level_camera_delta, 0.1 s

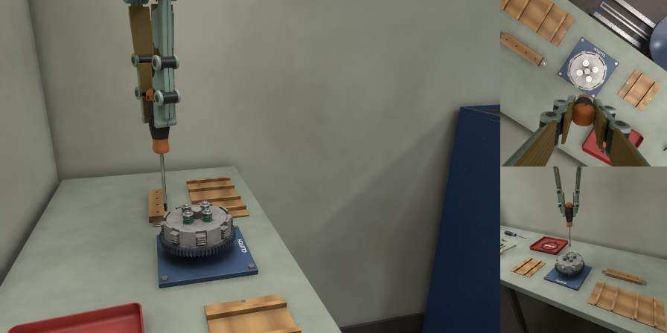R -143 112 611, 0 100 1, 64 1 -77, 31. Base. Camera 395, 0 32 95, 100 0 0

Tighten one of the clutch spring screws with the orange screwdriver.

R524498508500481500491 B500500500
